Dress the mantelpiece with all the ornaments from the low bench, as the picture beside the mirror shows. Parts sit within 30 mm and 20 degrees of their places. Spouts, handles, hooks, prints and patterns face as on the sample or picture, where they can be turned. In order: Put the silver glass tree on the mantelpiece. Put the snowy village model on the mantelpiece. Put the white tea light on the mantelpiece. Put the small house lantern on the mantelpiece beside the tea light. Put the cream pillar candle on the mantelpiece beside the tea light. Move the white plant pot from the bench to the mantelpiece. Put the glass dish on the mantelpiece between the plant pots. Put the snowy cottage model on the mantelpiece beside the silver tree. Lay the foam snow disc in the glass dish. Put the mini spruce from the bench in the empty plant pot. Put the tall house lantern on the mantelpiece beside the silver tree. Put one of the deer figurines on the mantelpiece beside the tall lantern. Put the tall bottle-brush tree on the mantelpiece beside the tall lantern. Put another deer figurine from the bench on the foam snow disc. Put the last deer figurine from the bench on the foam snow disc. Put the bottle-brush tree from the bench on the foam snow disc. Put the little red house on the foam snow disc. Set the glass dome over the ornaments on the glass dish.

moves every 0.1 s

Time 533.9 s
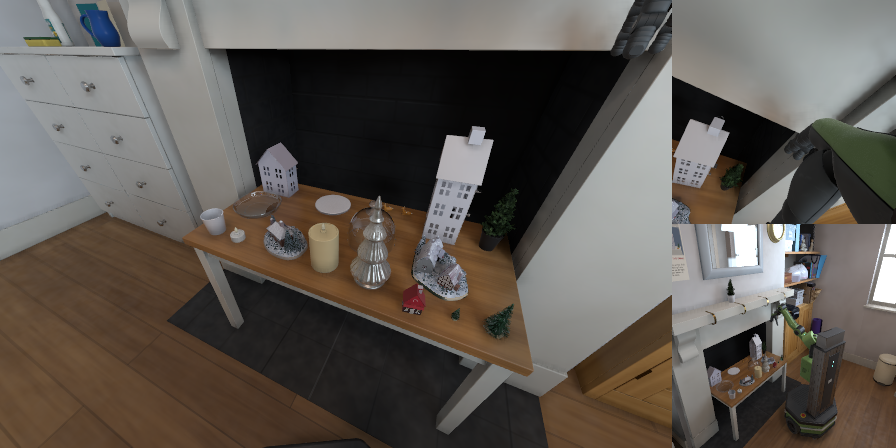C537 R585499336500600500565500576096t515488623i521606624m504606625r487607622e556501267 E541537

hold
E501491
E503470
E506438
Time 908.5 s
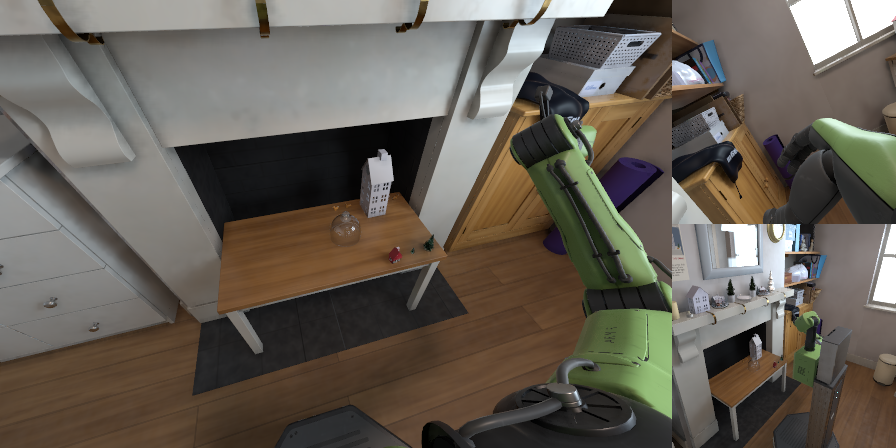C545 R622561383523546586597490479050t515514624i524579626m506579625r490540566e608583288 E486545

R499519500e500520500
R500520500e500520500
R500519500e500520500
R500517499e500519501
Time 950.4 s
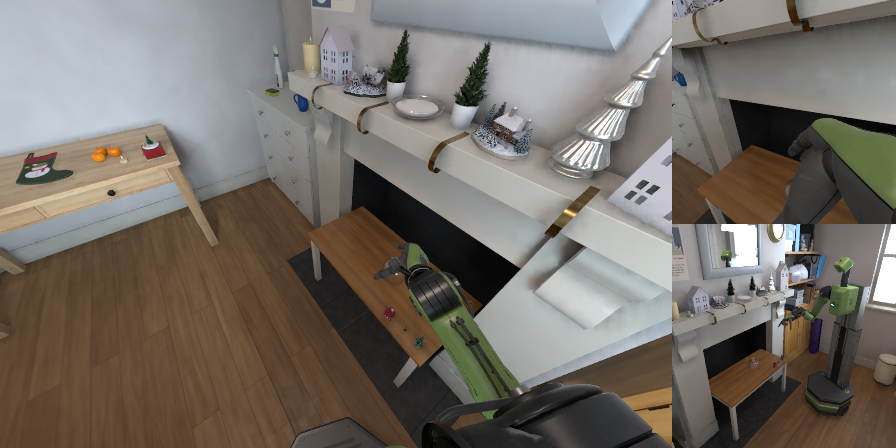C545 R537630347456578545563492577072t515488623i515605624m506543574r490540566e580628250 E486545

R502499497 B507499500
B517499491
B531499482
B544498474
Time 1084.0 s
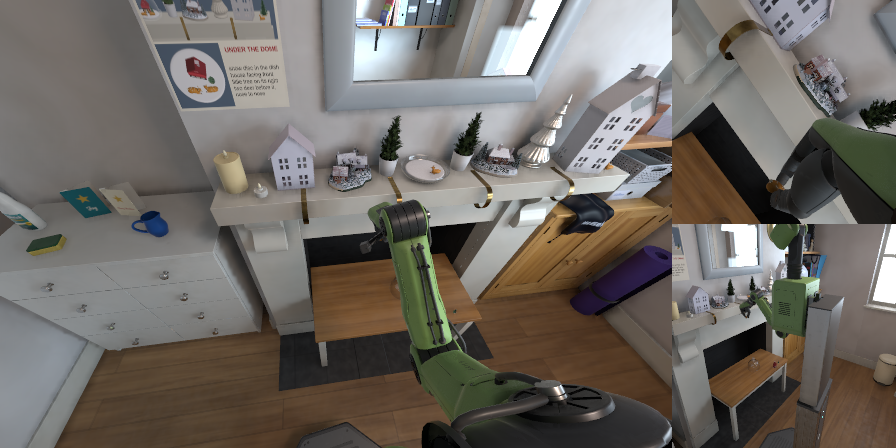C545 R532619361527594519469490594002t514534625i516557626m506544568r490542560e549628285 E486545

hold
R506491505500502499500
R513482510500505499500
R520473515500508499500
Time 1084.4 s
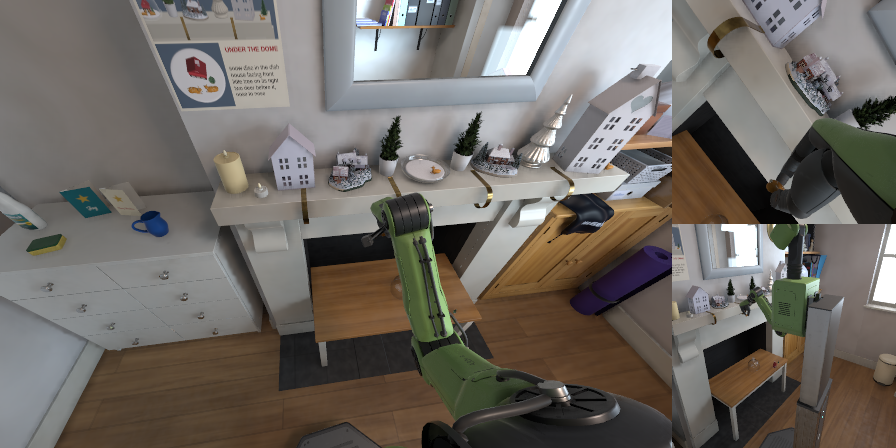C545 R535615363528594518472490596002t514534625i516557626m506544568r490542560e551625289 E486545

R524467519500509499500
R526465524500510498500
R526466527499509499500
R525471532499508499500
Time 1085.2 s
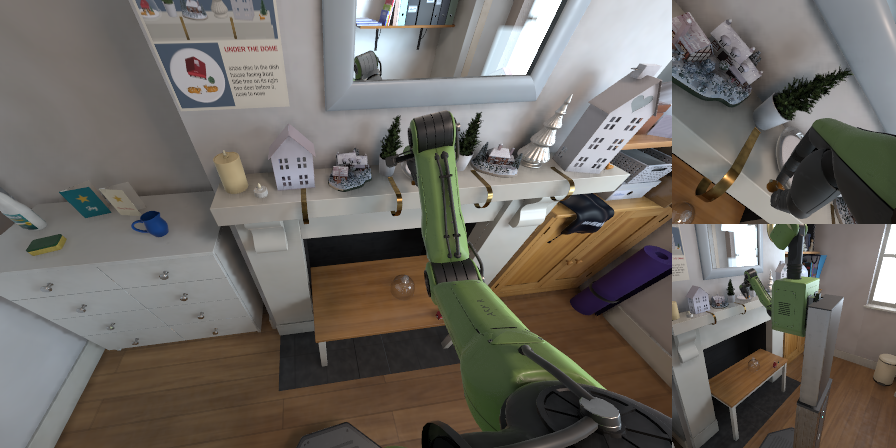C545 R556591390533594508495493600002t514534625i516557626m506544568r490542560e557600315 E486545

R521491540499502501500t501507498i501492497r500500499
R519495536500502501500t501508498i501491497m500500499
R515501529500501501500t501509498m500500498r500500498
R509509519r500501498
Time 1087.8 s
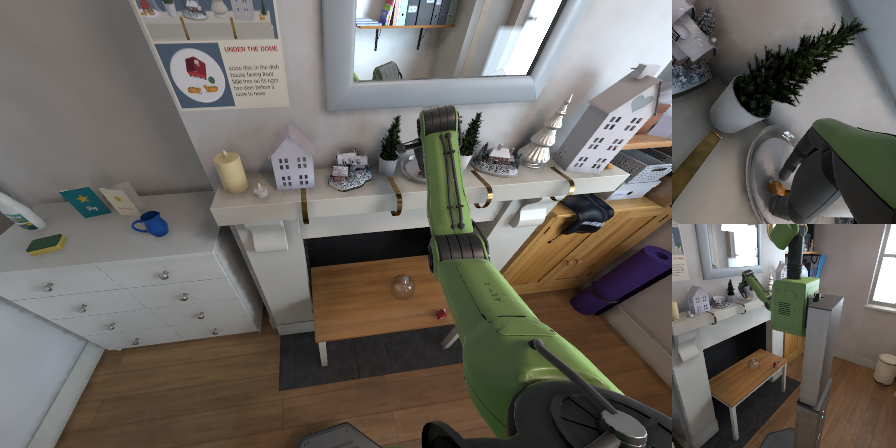C545 R566597408531595505499495600012t514528624i515565625m507545568r490541562e557591320 E486545

hold
R499496500m500499504r500499503
R498489499
R496481499500499501500
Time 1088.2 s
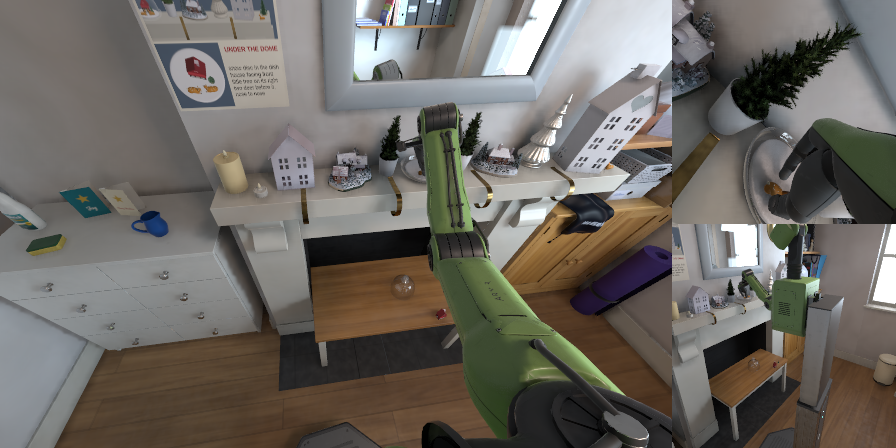C545 R565595408531595506499494600010t515529625i515565626m507544574r490540566e557590320 E486545

R495474499
R495477491501500501500
R497489478501503500500
R499503465501505500500
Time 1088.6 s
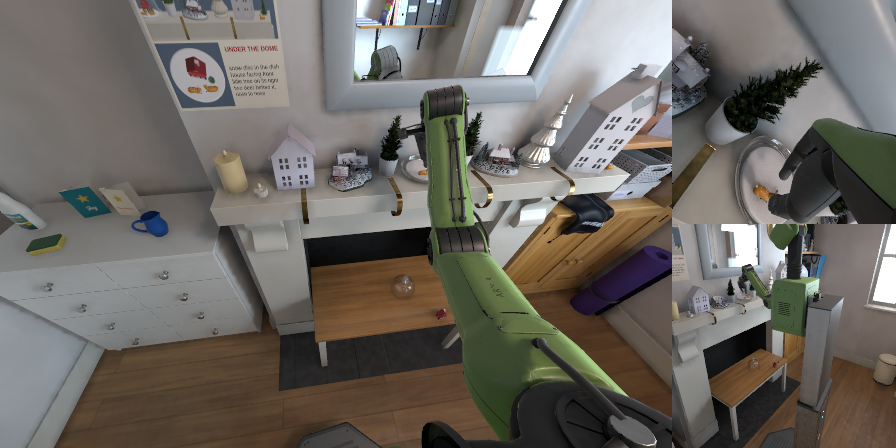C545 R564587403530595506500493600010t515529625i515565626m507544574r490540566e557588321 E486545

R500513457501506499500
R500521453501507499500
R500525452501507500500
R500528454501507500500
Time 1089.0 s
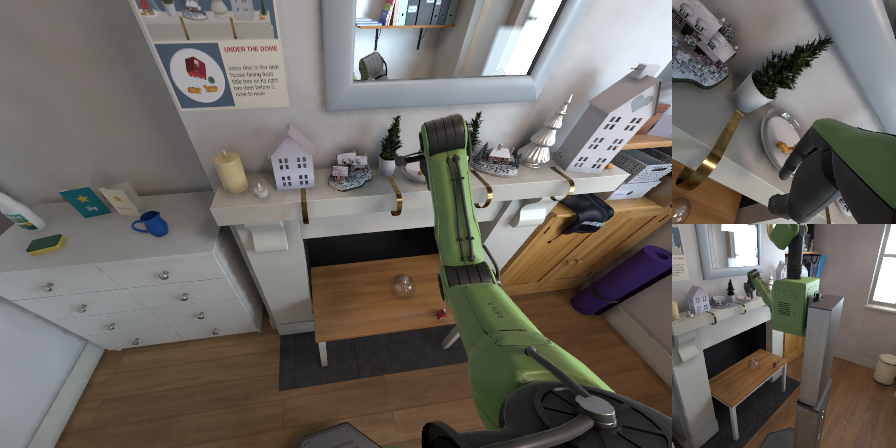C545 R563594384532595506510491599010t515529625i515565626m507544574r490540566e564603310 E486545

R500533456500506500500
R500537459500506501500
R499541463500505501500
R499542467500504502500
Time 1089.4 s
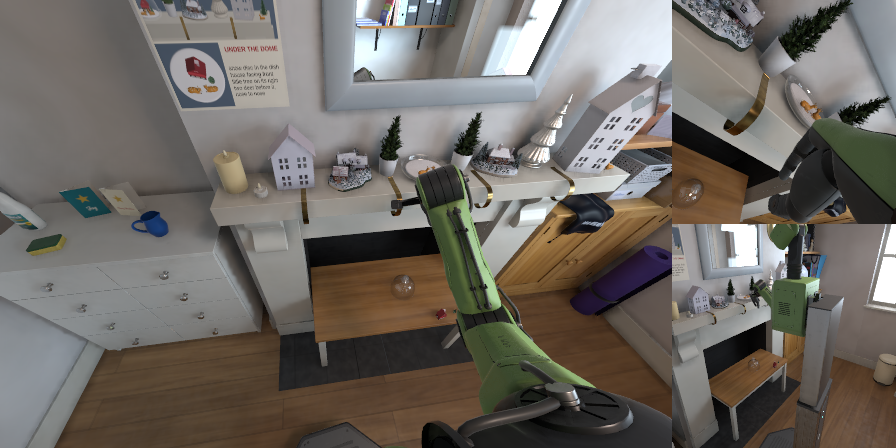C545 R563610366532595505518489598010t515529625i515565626m507544574r490540566e573616293 E486545

R499544468499503502500
R500545470499502503500
R500546471499502503500
R500546472499501504500
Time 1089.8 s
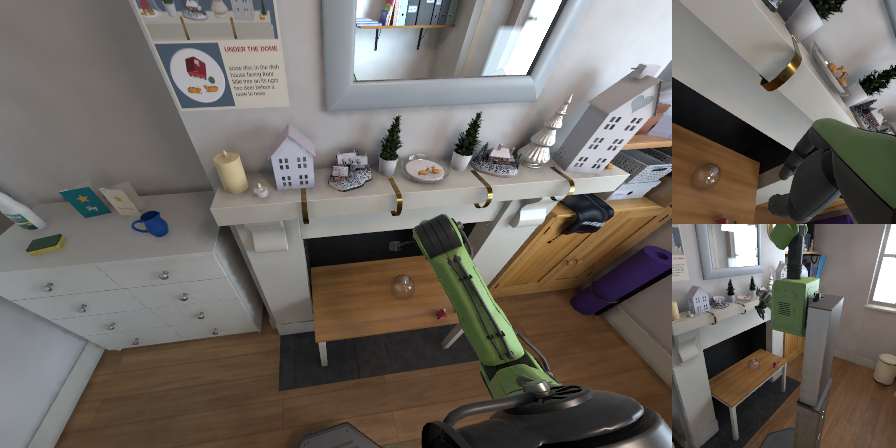C545 R564630352528596503522491597010t515529625i515565626m507544574r490540566e580623274 E486545

R500546473499501504500
R501547473498500505500
R501547473498500505500
R502547474498500505500
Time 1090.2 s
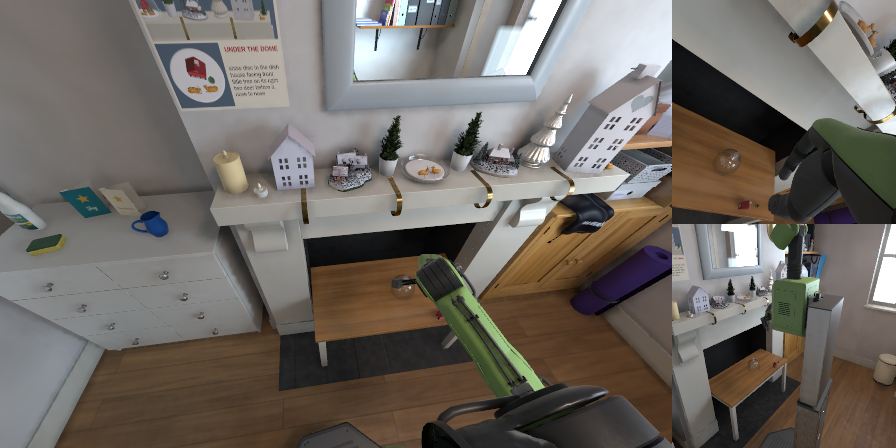C545 R564650340522598500523494597010t515529625i515565626m507544574r490540566e586624255 E486545

R502546474498499506500
R502541477498499505500
R501534481498499504500
R500522487499499503500
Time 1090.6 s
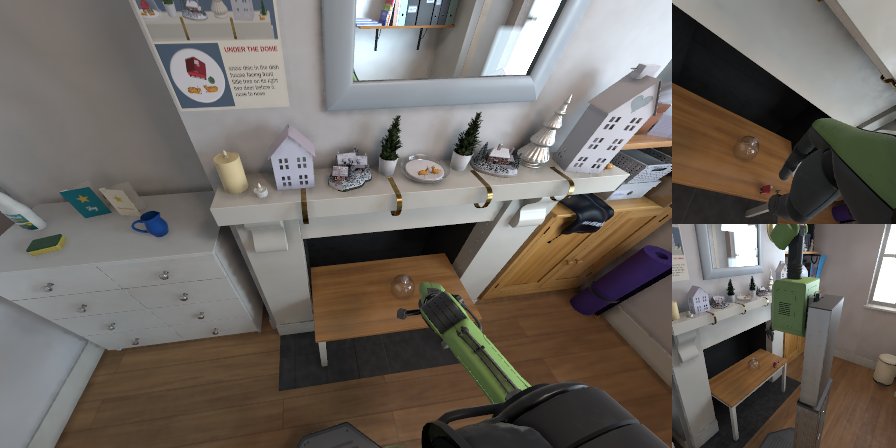C545 R565668330514599498522499598010t515529625i515565626m507544574r490540566e588623242 E486545

R500509494
R500502499
hold
hold
Rt500499500i500502500
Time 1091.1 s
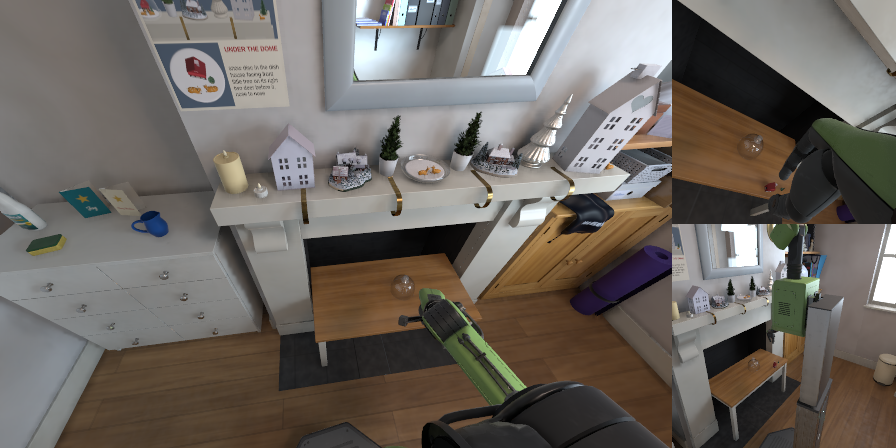C545 R565671329513599498522499598010t515529625i515565626m507544574r490540566e589623240 E486545

Rt500490502i499512502
Rt500476502i499526502
Rt500466499i500534498
Rt500470496i501527495
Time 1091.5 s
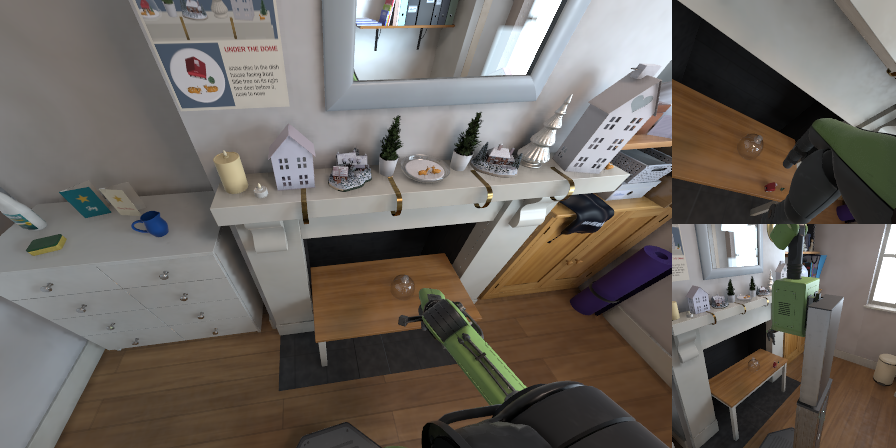C545 R565671329513599498522499598046t515506627i514591627m507544574r490540566e589623240 E486545

Rt500481496
hold
hold
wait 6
B500500497
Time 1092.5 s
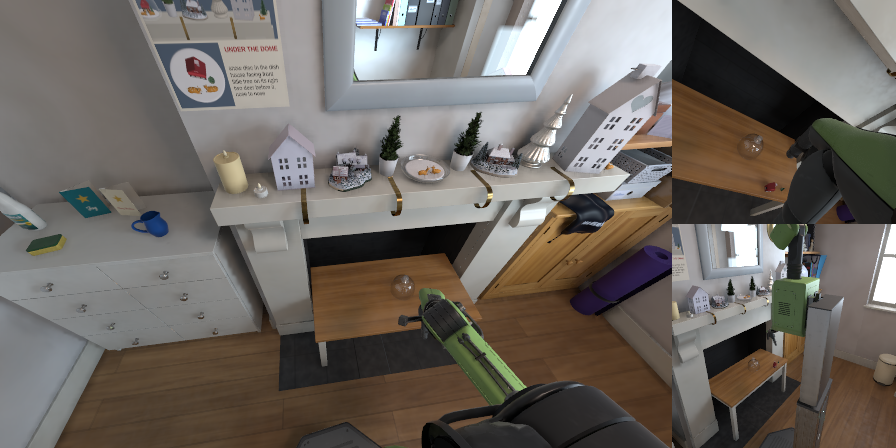C545 R565671329513599498522499598070t515487623i515601625m507544574r490540566e589623240 E486545

B500500490
B500500481
B500500473
R501500499 B500500465
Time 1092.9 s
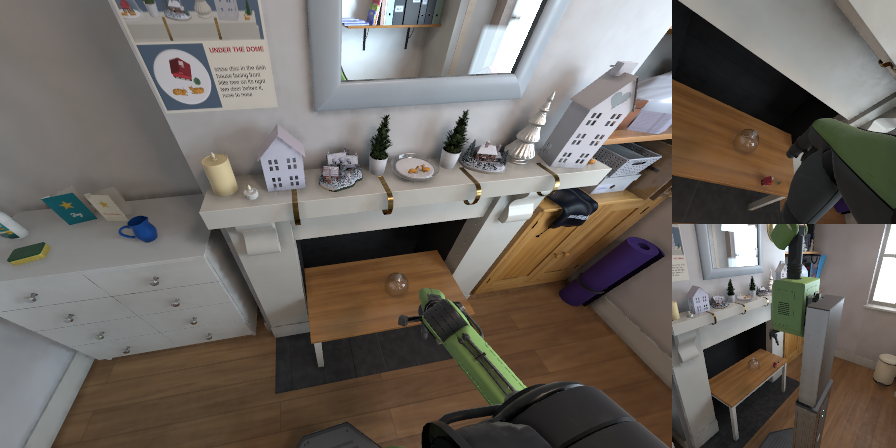C545 R565671329513599498522500598070t515487623i515601625m507544574r490540566e589623240 E486545

R501500499500501500500 B500500458
B500500451
B500500445
B500500439
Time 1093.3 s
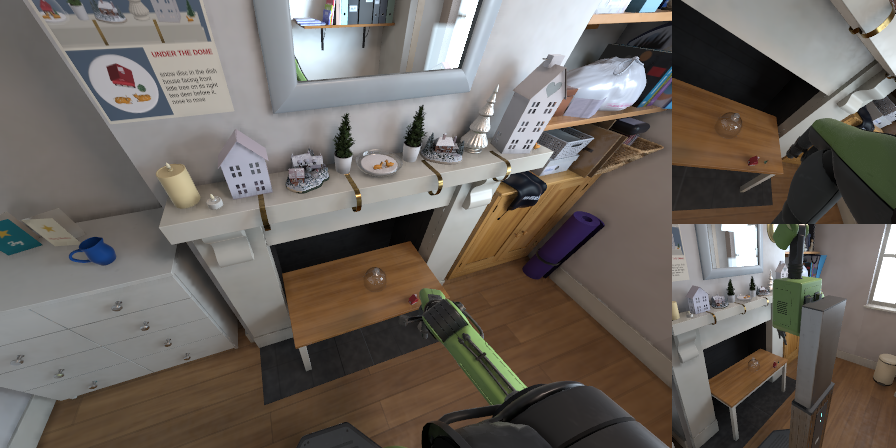C545 R565671328513599497522500597070t515487623i515601625m507544574r490540566e589623240 E486545

R501500499 B500500434
B500500429
B500500426
B500500423
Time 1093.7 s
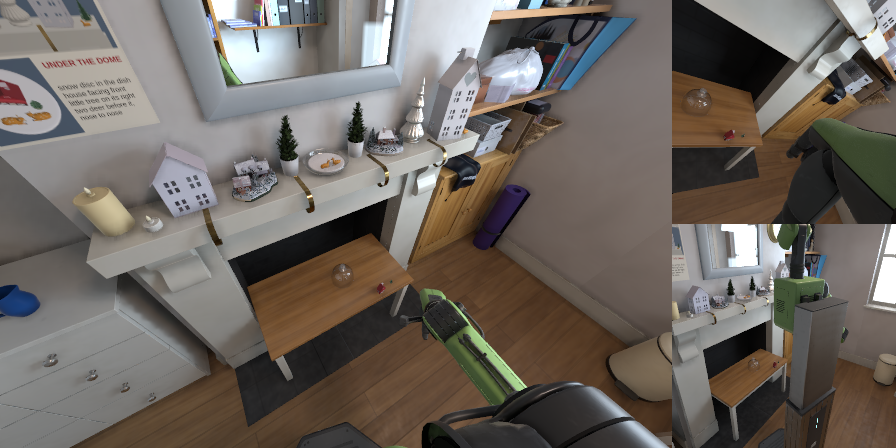C545 R565671328513599497522500597070t515487623i515601625m507544574r490540566e589622240 E486545

B500500420
B500500419
B500500418
B500500418
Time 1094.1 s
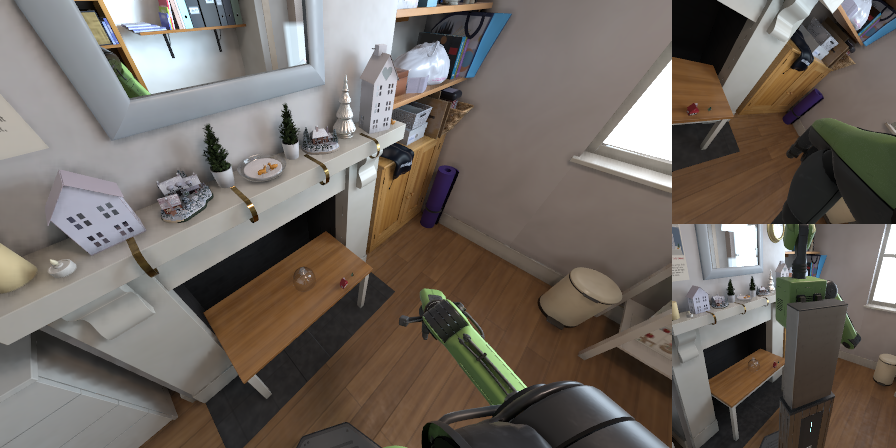C545 R565671328513599497522500597070t515487623i515601625m507544574r490540566e589622240 E486545

B500500418
B500500420
B500500422
B500500426
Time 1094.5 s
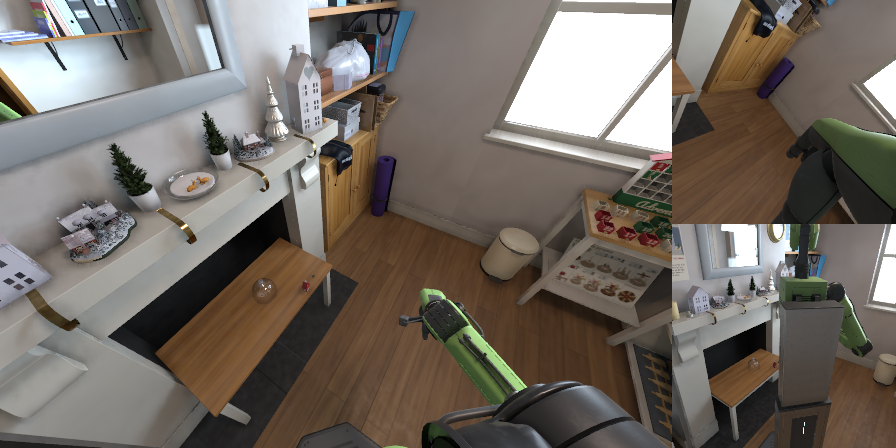C545 R565671328513599497522500597070t515487623i515601625m507544574r490540566e589622240 E486545

B500500430
B500500435
B500500440
B500500446
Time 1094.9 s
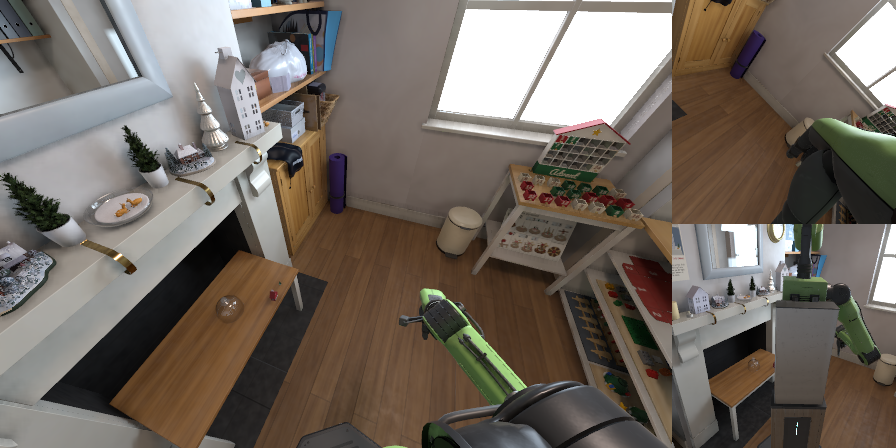C545 R565671328513599497522500597070t515487623i515601625m507544574r490540566e589622240 E486545

B500500452
B500500459
R499499501 B500500467
B500500474
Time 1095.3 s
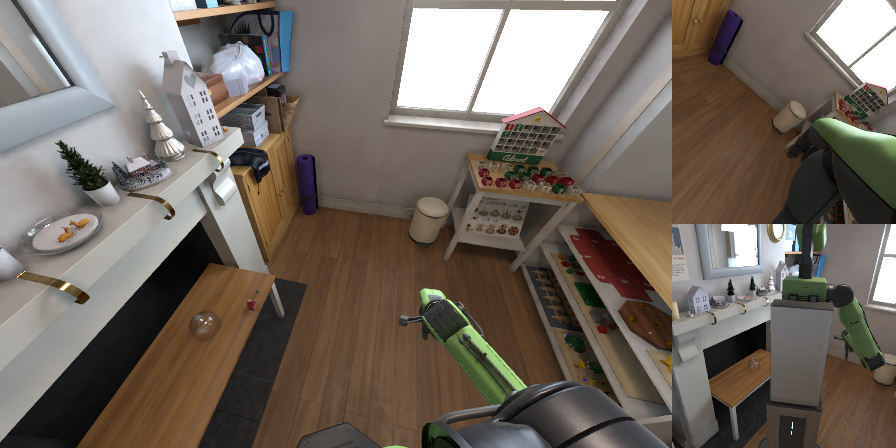C545 R565671328513599497522500597070t515487623i515601625m507544574r490540566e589622240 E486545

B500500482
R499500500 B500500491
B502500498
B507500500
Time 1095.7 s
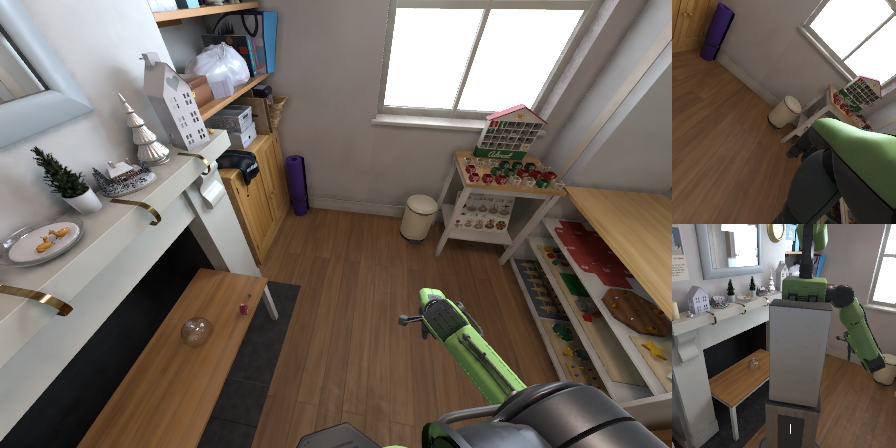C545 R565671329513599497522500597070t515487623i515601625m507544574r490540566e589623240 E486545

B516500500
R499501502 B525500500
B533500500
B541500500
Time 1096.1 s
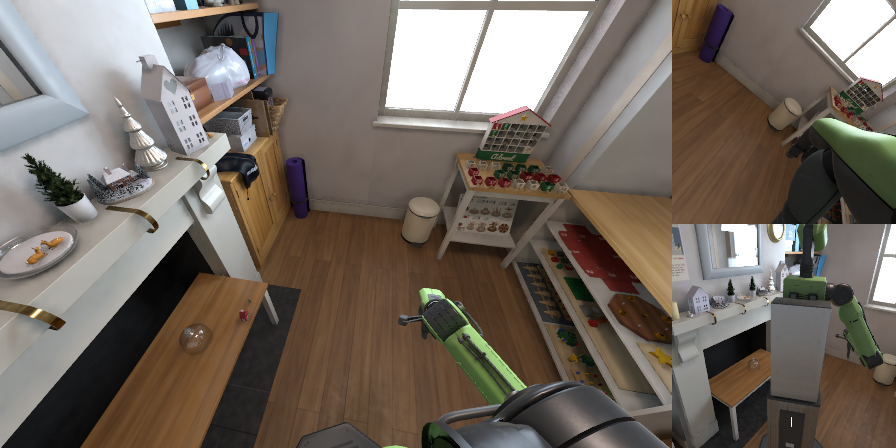C545 R565670329513599498522499597070t515487623i515601625m507544574r490540566e589623241 E486545

B548500500
B554500500
B559500500
B564500499
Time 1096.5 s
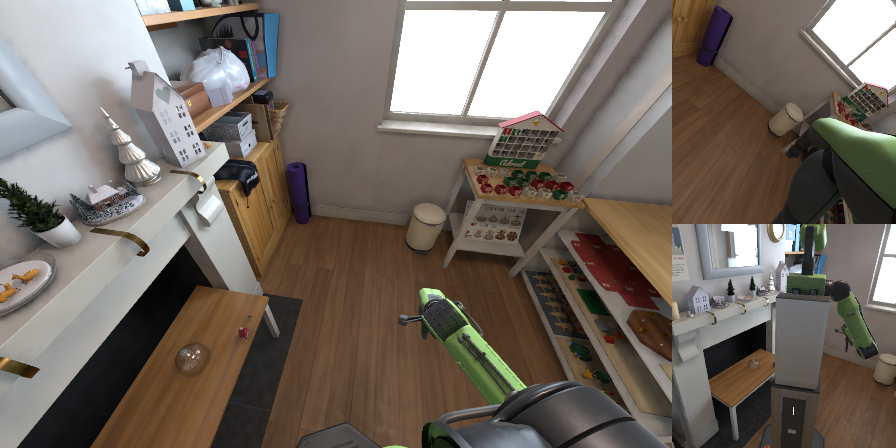C545 R565671329513599498522500597070t515487623i515601625m507544574r490540566e589623241 E486545

B567500499
B568500500
B568500500
B569500499
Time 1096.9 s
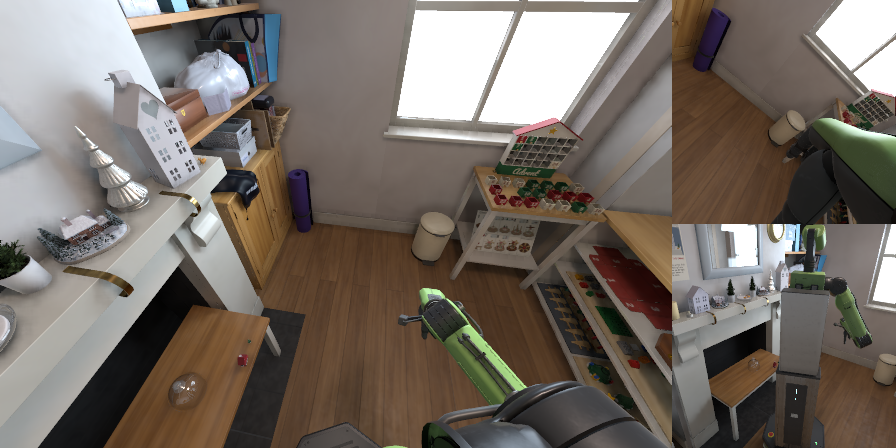C545 R565671329513599497522500597070t515487623i515601625m507544574r490540566e589623240 E486545

B567500499
B564500500
B560500500
B555500500
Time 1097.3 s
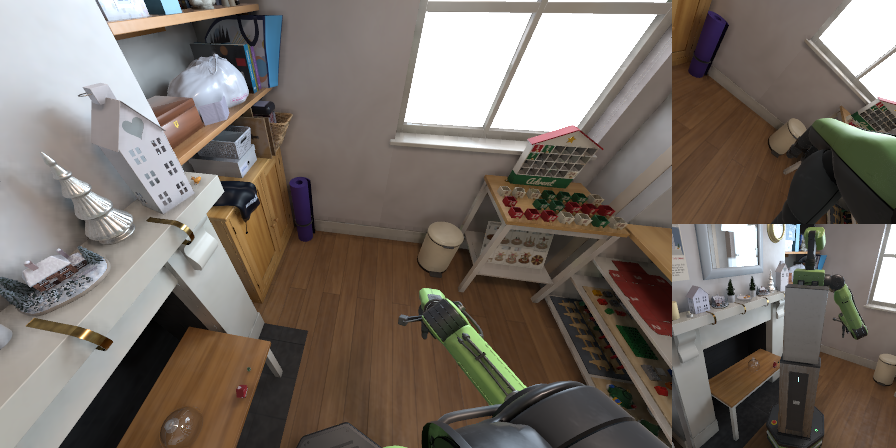C545 R565671328513599497522500597070t515487623i515601625m507544574r490540566e589623239 E486545

B550500499
B543500500
B535500500
B527500500
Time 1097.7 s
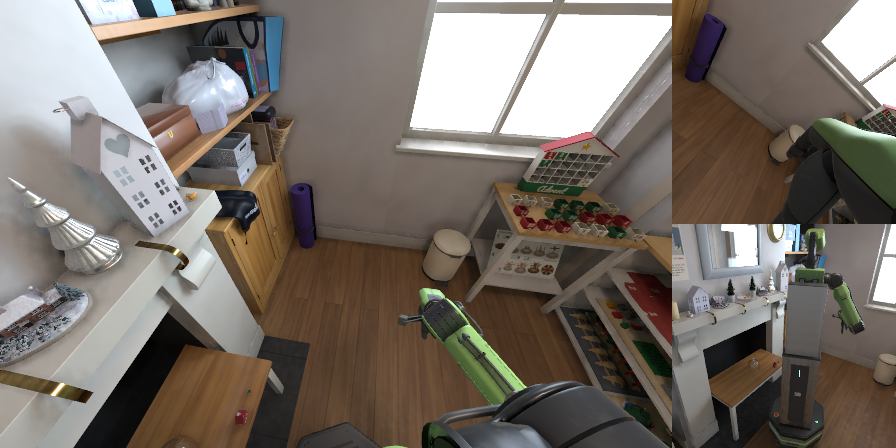C545 R565671328513599497522500597070t515487623i515601625m507544574r490540566e589623239 E486545

B518500500
B510500500
B503500501
B499500506
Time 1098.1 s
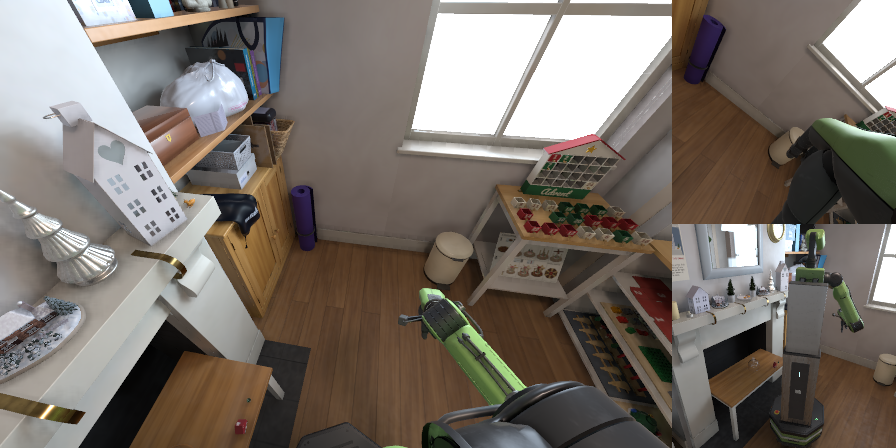C545 R565671328513599497522500597070t515487623i515601625m507544574r490540566e589623240 E486545

B499500514
B500500523
R499500502500499500500 B500500530
B500500537
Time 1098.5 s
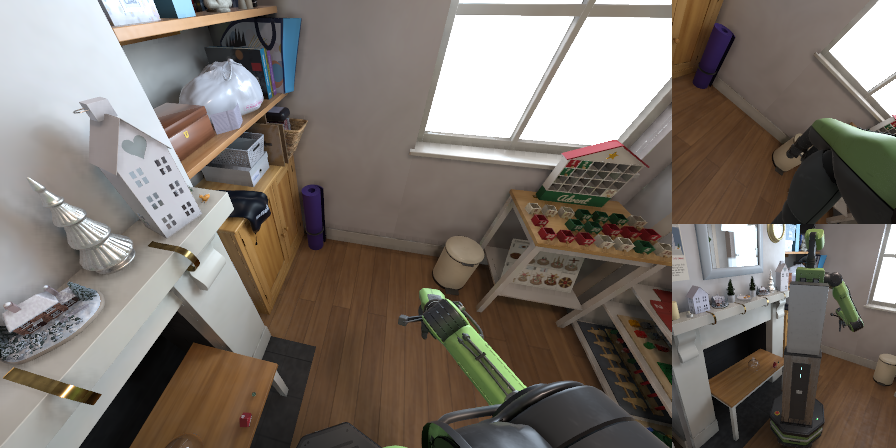C545 R565671329513599498522499598070t515487623i515601625m507544574r490540566e589623240 E486545

B500500543
B500500549
R499500500 B500500554
B500500560
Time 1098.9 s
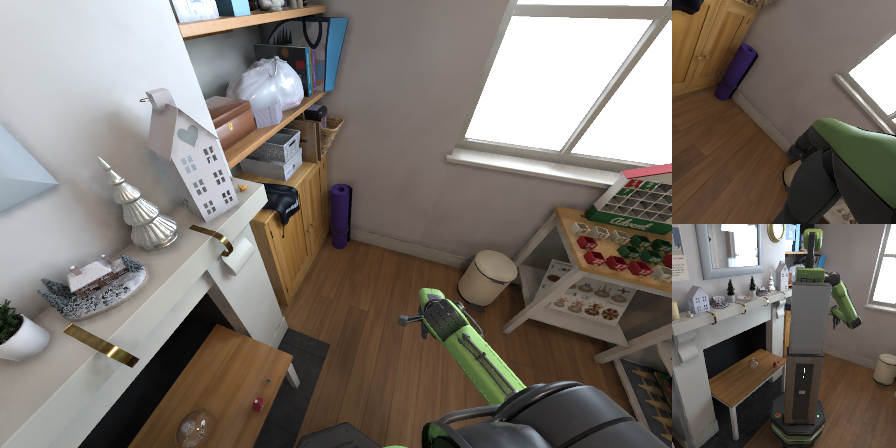C545 R565671329513599498522499598070t515487623i515601625m507544574r490540566e589623240 E486545

B500500565
B500500569
B500500573
B500500576
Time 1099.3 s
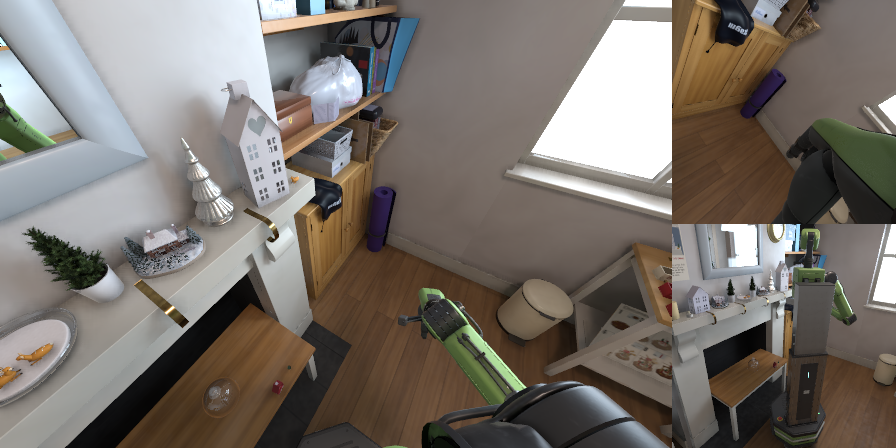C545 R565671329513599498522500598070t515487623i515601625m507544574r490540566e588623240 E486545

B500500579
B500500581
R499500500 B500500582
B500500583
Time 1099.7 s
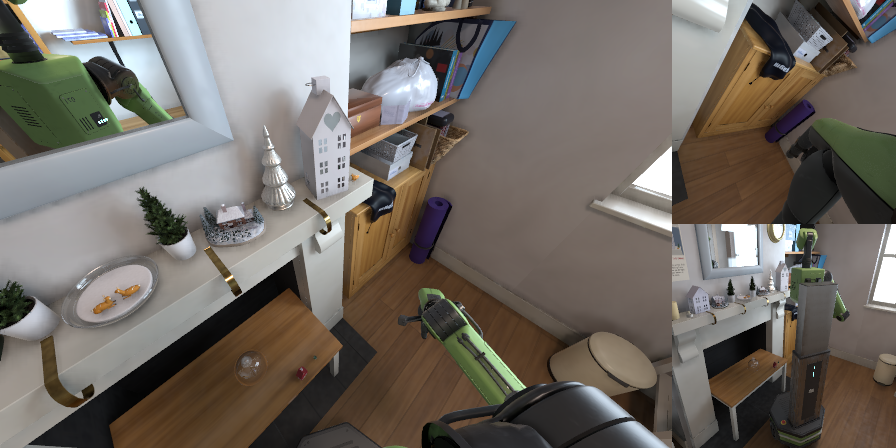C545 R565671329513599498522500598070t515487623i515601625m507544574r490540566e588623240 E486545

B500500583
B500500582
B500500581
B500500579
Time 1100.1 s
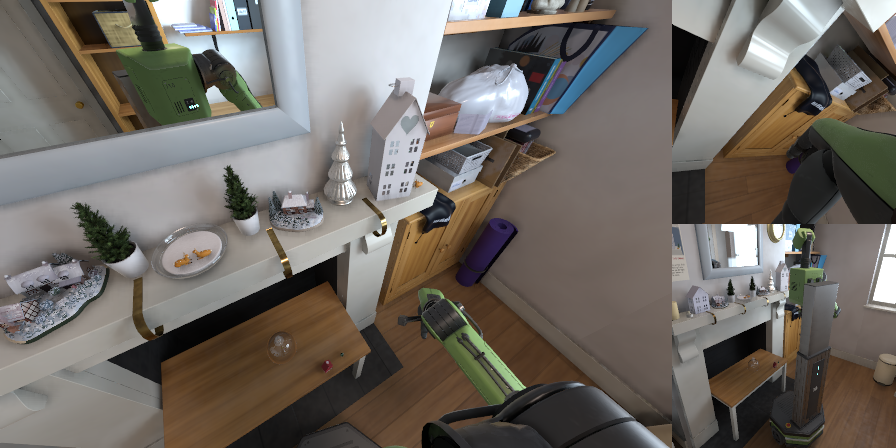C545 R564671329513599497522500598070t515487623i515601625m507544574r490540566e588623240 E486545

B500500576
B500500572
B500500568
B500500564
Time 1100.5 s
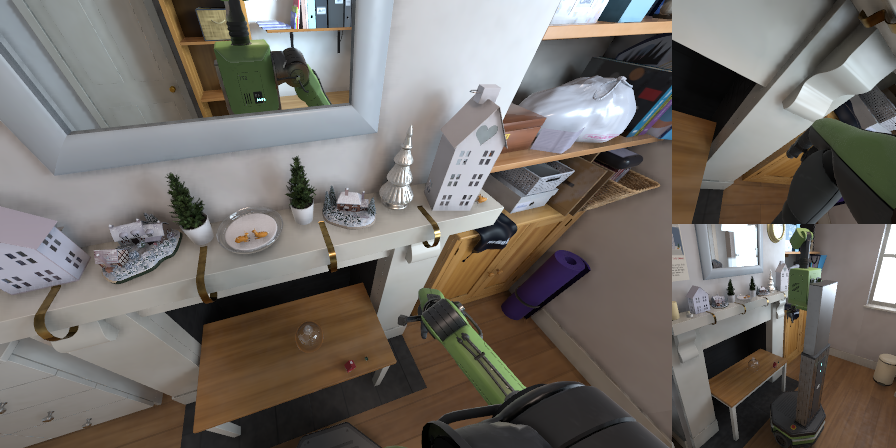C545 R565671329513599497522500598070t515487623i515601625m507544574r490540566e588623240 E486545

B500500559
B500500553
B500500547
R501500499 B500500541
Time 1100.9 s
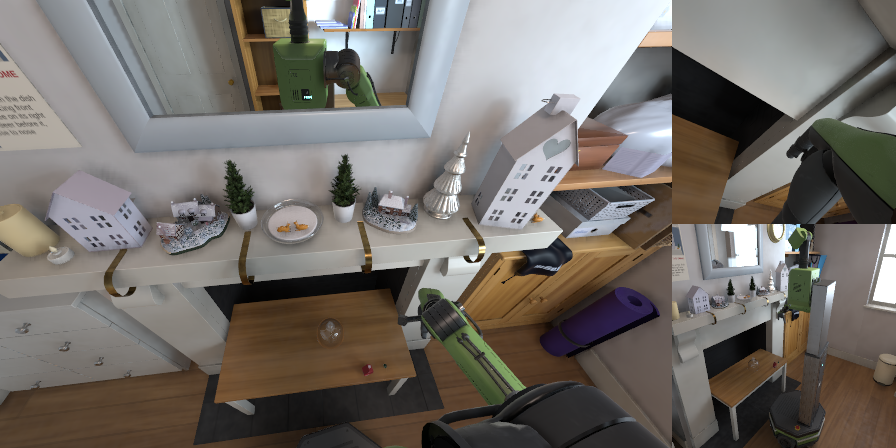C545 R565671329513599497522500598070t515487623i515601625m507544574r490540566e588623240 E486545

B500500534
B500500527
R500499500 B500500520
B500500513
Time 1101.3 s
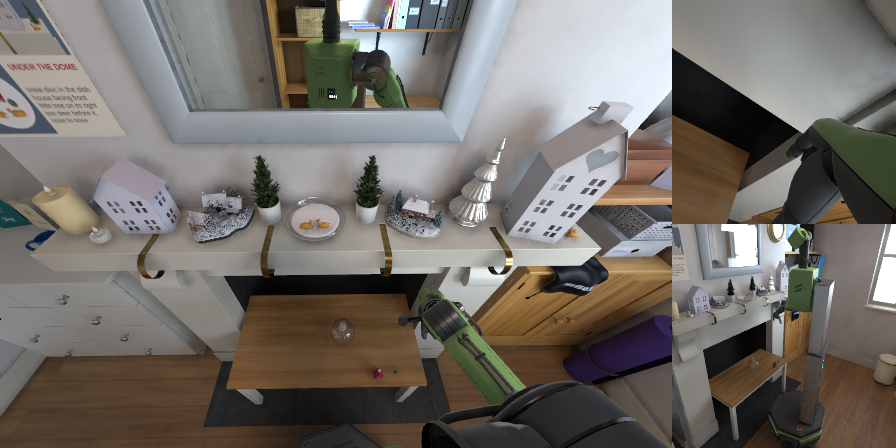C545 R565671329513599498522500598070t515487623i515601625m507544574r490540566e589623240 E486545

R501500500
hold
hold
hold
